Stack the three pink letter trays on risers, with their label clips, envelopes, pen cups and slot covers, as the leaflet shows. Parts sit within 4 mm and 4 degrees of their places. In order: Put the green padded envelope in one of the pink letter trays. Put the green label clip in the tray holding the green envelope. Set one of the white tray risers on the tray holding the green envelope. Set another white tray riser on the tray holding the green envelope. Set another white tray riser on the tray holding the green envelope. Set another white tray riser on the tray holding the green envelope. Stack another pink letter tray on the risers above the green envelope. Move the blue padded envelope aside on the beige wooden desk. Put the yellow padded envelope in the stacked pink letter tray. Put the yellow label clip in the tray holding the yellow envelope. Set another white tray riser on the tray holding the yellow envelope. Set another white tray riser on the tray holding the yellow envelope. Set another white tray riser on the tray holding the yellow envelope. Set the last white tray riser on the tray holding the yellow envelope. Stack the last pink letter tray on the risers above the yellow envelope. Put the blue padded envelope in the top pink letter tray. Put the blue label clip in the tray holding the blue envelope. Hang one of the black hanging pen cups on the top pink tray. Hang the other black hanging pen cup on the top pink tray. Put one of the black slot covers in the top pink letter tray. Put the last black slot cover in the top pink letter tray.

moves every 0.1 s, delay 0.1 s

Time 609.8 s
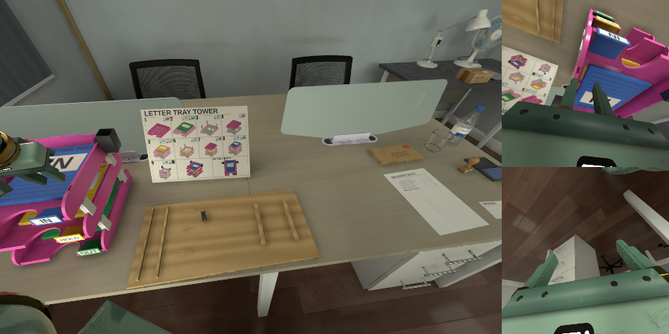C544 R587675232515590540406500534110e537598158 L378598336488593534404499471028e375582255 E520544

L550516509503498500500e501499512
L547523509503498499500e503503512
L545529508502498499500e505506513
L543531507502498500500e506507515
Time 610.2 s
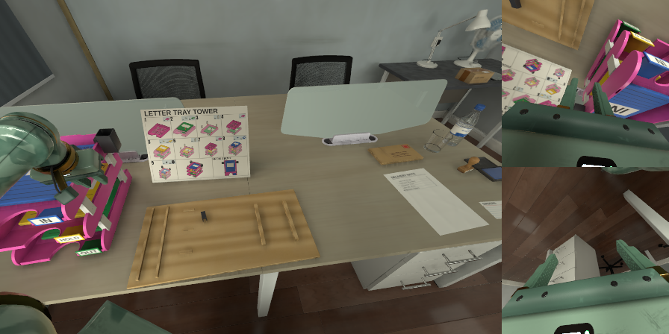C544 R587675232515591540406500534110e537598158 L399606340486592537406499467028e375581260 E520544

L543532507503499500500e508508517
L543532508502499499500e511510521
L543531508e516516523
L542532508e523523521
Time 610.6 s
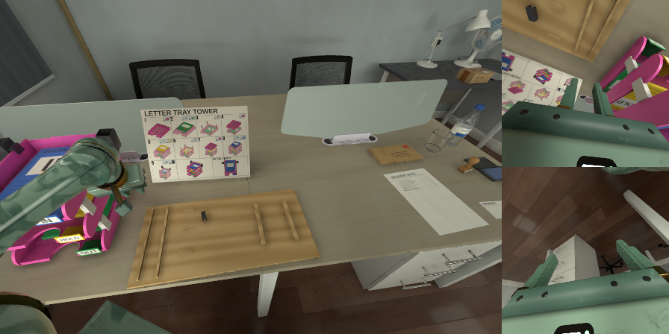C544 R587675232515590540406500534110e537598158 L418620344484591539406499465028e379584268 E520544

L542532508e530529517
L543531508
L544532508
L544532508
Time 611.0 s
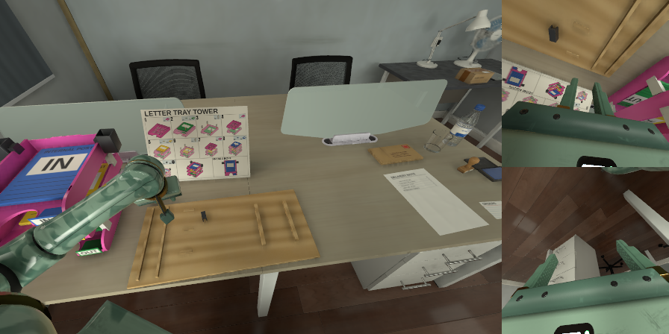C544 R587675232515591540406500534110e537598158 L436634348485591539406499465028e391596276 E520544

L544532508
L540529508501500500500
L535525507
L524516504
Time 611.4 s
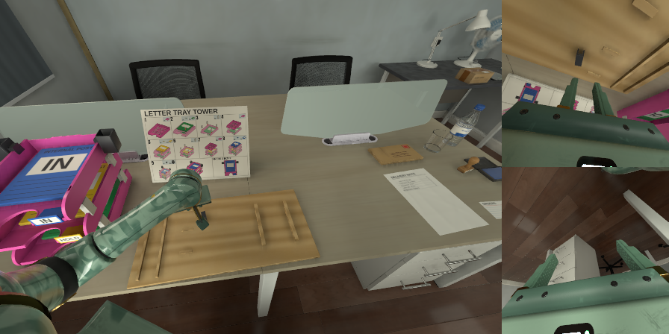C544 R587675232515591540406500534110e537598158 L454647351484591539406499465028e407606281 E520544

L511507501
hold
L501500500
hold
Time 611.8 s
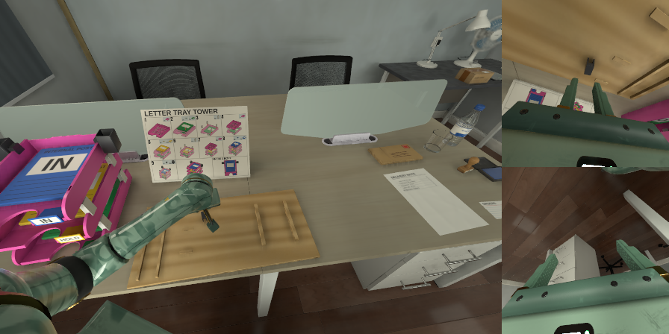C544 R587675232515590540406500534110e537598158 L459650352485591540406499465028e413608282 E520544

hold
hold
L496509504500503499500
L493520508500505499500
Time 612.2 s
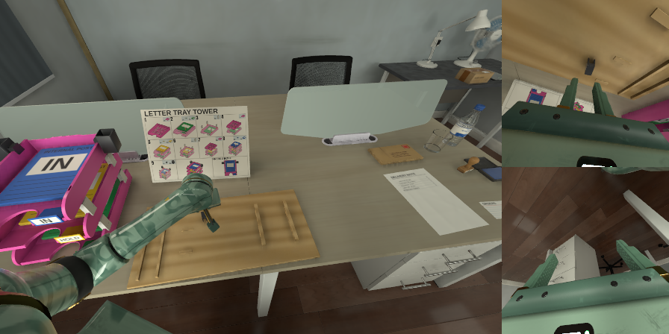C544 R587675232515590540406500534110e537598158 L459650352485591540406500466028e413608282 E520544

L494526506500504499500
L497527503500503500500e495498501
L499524502
L499518501
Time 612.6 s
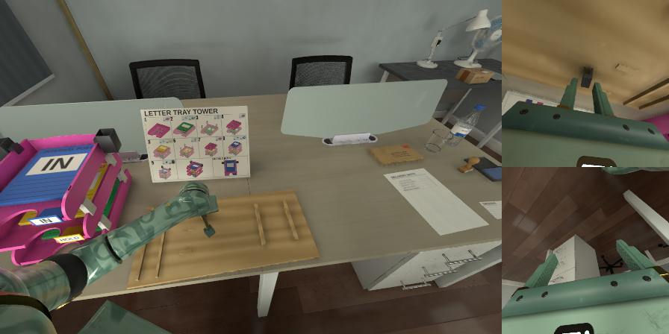C544 R587675232515591540406500534110e537598158 L457662354488591540404500471028e410607282 E520544

L500510499
L499505499
hold
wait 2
L500505499499500499472
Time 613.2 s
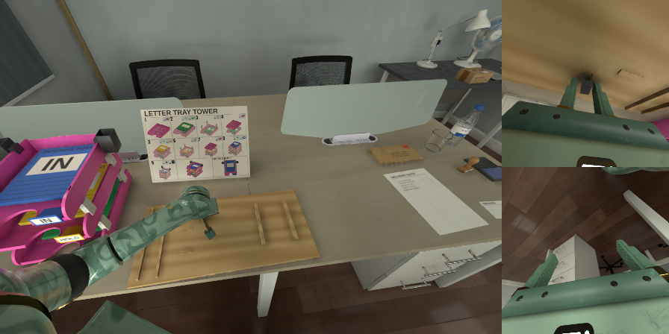C544 R587675232515590540406500534110e537598159 L456664355488590541404500471028e410607283 E520544

hold
hold
hold
L500496500
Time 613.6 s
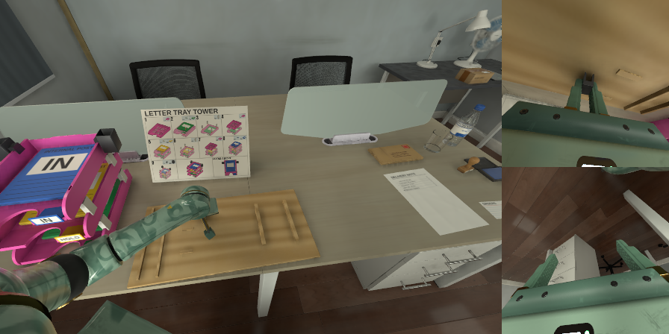C544 R587675232515590540406500534110e537598159 L456664355488591541404500471015e410607283 E520544

L499479501
L490463503498497499500
L477459502495495499500
L469461502493495498500
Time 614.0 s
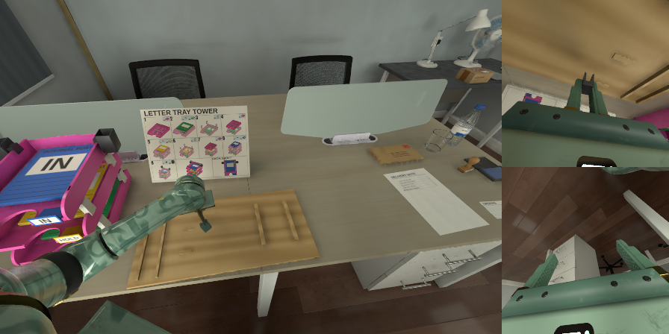C544 R587675232515590540406500534110e537598158 L453654355488592538405501469015e408606283 E520544

L465463502493496497500
L463463500494497497500
L462463497494498497500
L461464495495499497500
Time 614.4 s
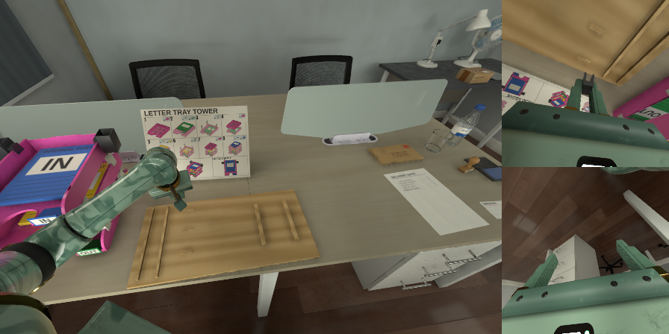C544 R587675232515590540406500534110e537598158 L438637355491595529407502464015e398598284 E520544

L460466494497501497500
L460467492498502497500
L461467490499503498500e470470482
L461469489501504499500e477479476
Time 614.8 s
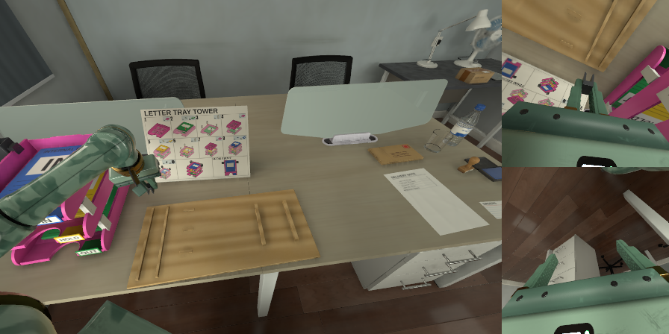C544 R587675232515590540406500534110e537598158 L420623352497597526406506465015e383584281 E520544

L461470488502505500500e484489473
L460470486503505502500e490498472
L459471485504505503500
L458472483506505504500
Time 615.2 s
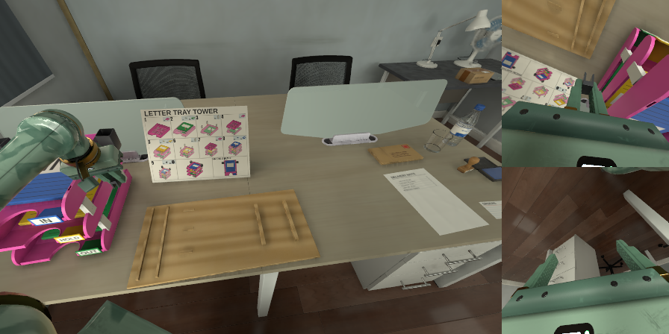C544 R587675232515590540406500534110e537598158 L402610346498595530404507472015e376579269 E520544

L459473482507505505500
L461478481506504506500
L466487483506503506500
L475495487504502505500
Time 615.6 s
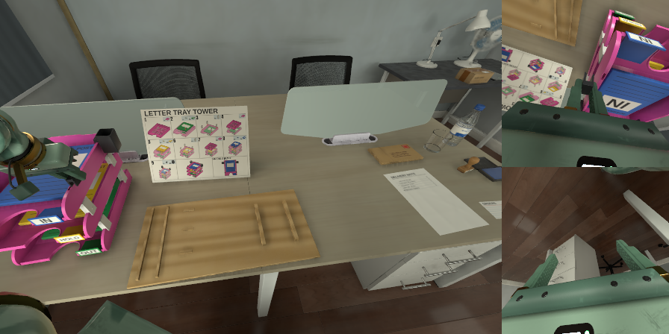C544 R587675232515590540406500534110e537598158 L385599338495592540402503480015e376584257 E520544

L488499493
L497500499500500501500
hold
hold
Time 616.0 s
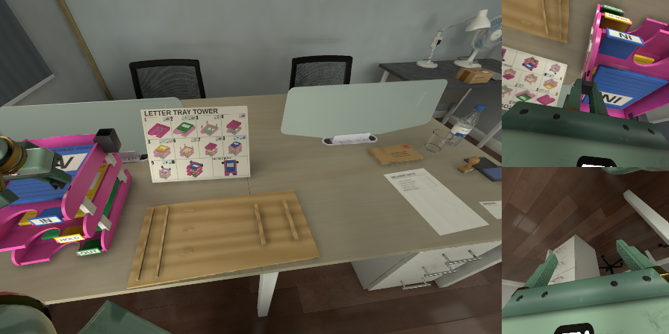C544 R587675232515591540406500534110e537598158 L381599336492591542402500481015e378587253 E520544

hold
L498504505501499501500e505507504
L495508510502498501500
L495511509502498500500
L497512505501498500500
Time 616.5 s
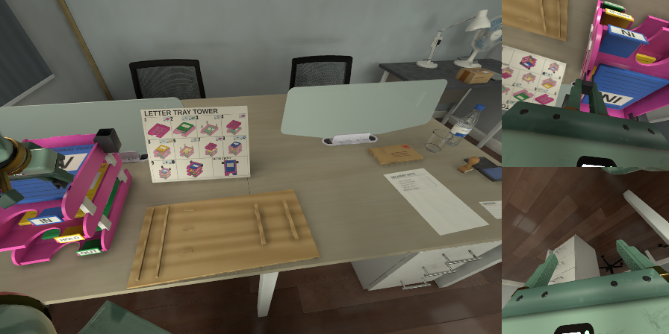C544 R587675232515590540406500534110e537598158 L380601338491590543402500480015e380590255 E520544

L499508502
hold
hold
hold
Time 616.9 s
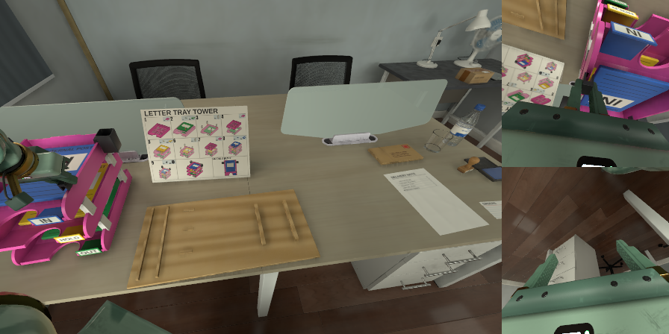C544 R587675232515590540406500534110e537598158 L379605339490590543402500478015e382592255 E520544

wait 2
L501501500500501500500
L500506500
L500510500
L500511500
L500511499
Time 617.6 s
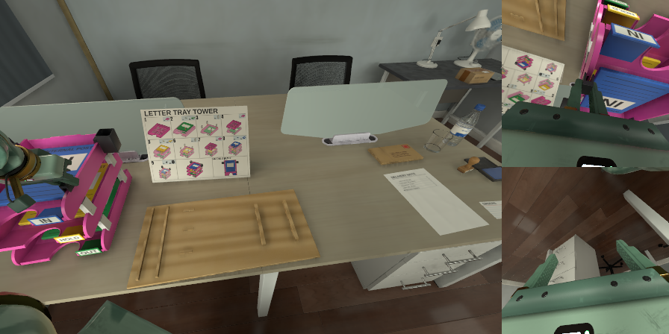C544 R587675232515590540406500534110e537598158 L379607339491590543402500479015e383594254 E520544

L500507499e507508499
hold
hold
hold
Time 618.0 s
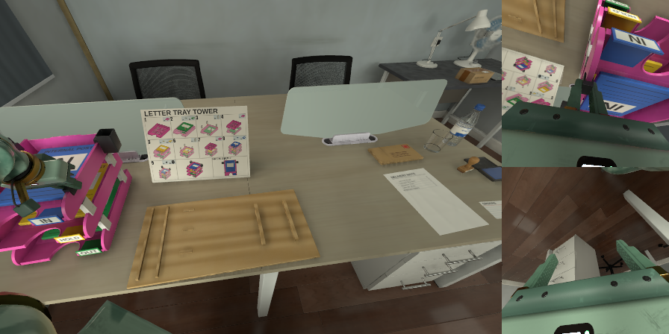C544 R587675232515590540406500534110e537598158 L379610339491590543402500479014e385596254 E520544

hold
E509497
E532488
E562476
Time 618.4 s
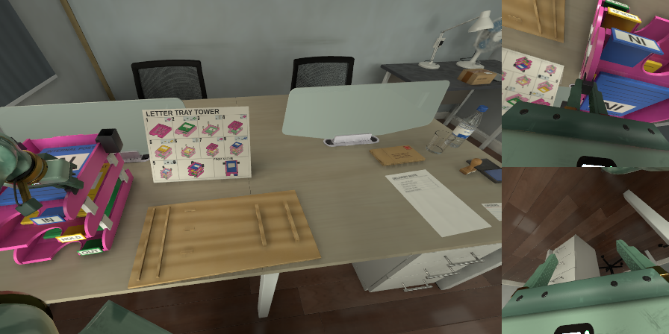C544 R587675231515590540406500534110e536598158 L380610340491590543402500480014e385596255 E520544

E582469
E582469
E558478
hold
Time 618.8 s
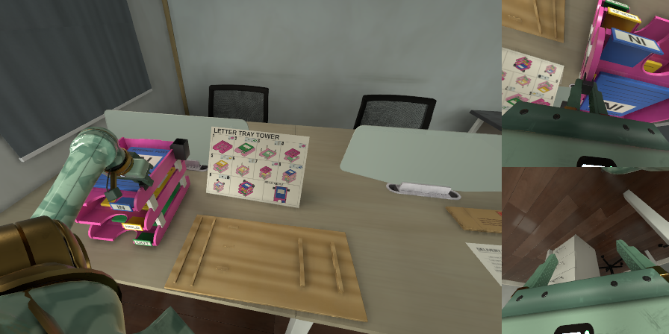C537 R583677202527590533422500563110e510600149 L422612372506590544401500513014e399599290 E539537

hold
hold
hold
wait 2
L500502500500500500512
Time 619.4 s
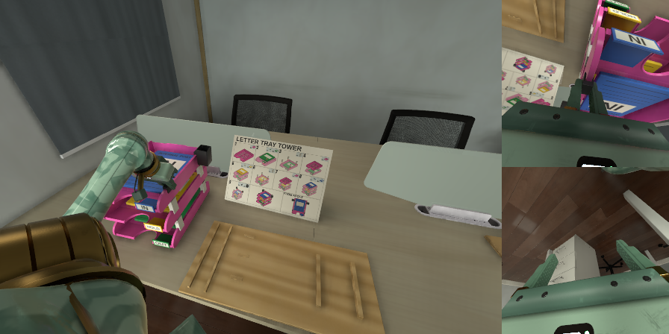C535 R580678196529590531427500568110e505601149 L432613377509590543402500520014e404599297 E544535

hold
hold
hold
L500498500
L500486500
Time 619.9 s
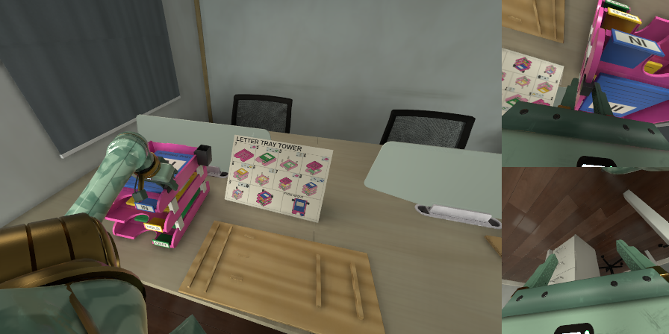C535 R580678196529590531427500568110e505601149 L432613377509590543402500520026e404599296 E544535

L500472498
L494467490
L485469481
L477476472
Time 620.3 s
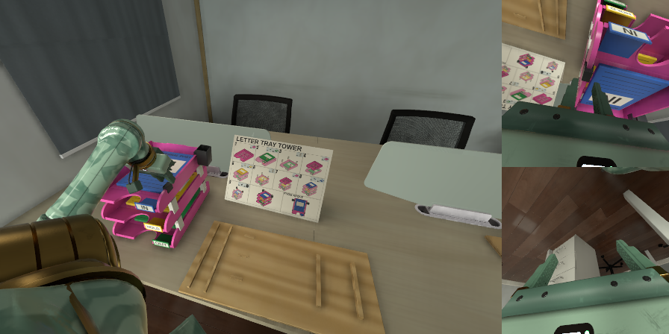C535 R580678196529591531427500568110e505601148 L432605377509590544402500519026e399593298 E544535

L471483465e487496471
L467488462e489500464
L466490461499500500500e491500461
L466493461e494501460
